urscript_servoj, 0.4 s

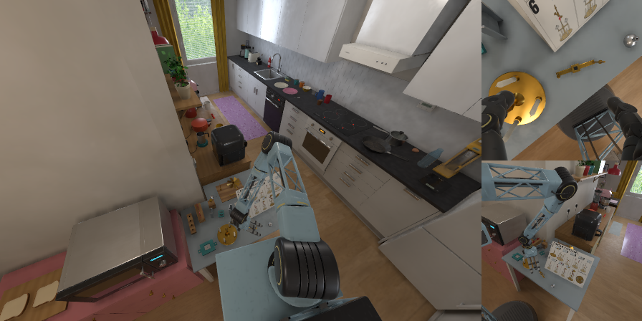R joints 18 87 25 122 43 -48 69, 450 52 154, 12 -13 -98, -53 -85 5, 141, tips 0 -84 176, 30 124 157, 0 80 179, -30 125 157. Torso joints 986. Base. Camera 17 183 1337, 66 -17 -73, -25 -97 0
servoj([0.3056, 1.5192, 0.4342, 2.1278, 0.7430, -0.8312, 1.2087])
rq_move(20)
set_thumb([0.000, -0.084, 0.176])
set_index([0.030, 0.124, 0.157])
set_middle([0.000, 0.080, 0.179])
set_ring([-0.030, 0.125, 0.157])
set_torso([0.986])
set_base([0.000, 0.000, 0.0000])

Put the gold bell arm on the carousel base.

servoj([0.3925, 1.5215, 0.4543, 2.0965, 0.8443, -0.7888, 1.2863])
rq_move(65)
set_thumb([0.000, -0.072, 0.176])
set_index([0.030, 0.124, 0.158])
set_middle([0.000, 0.063, 0.178])
set_ring([-0.030, 0.124, 0.158])
